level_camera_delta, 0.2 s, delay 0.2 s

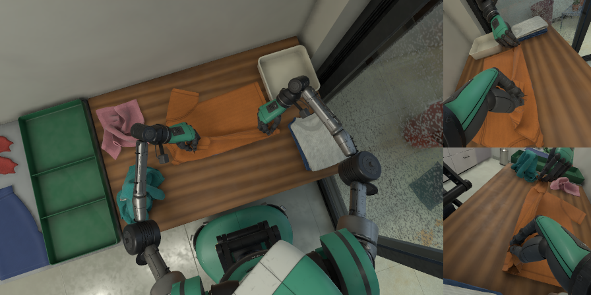R 182 1103 249, 12 91 -39, -96 1 -27, 0, tips 16 39 124, 22 51 126, 8 52 126, -12 47 122, -27 49 109. L -104 1058 176, 16 95 -28, -88 1 -48, 0, tips 15 -39 125, 21 -53 126, 4 -53 125, -12 -46 121, -27 -49 109. Base. Camera 1164, 0 99 17, 100 0 0

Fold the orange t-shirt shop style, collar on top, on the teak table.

R513499461523500507500t506543473i496474486m497487493r500500500l500500500 L525480423519510509500t507453471i497529485m500511494r501504498l500500500 B500500500
